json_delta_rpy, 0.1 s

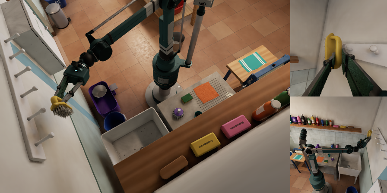R 896 -334 887, 96 7 28, 3 -99 14, 22. Camera 1098 191 1654, -37 -17 -91, -27 96 -7

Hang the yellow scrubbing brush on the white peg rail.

{"arm": {"position": {"x": 5.6, "y": -4.1, "z": 1.4}, "grip": 0.00}}
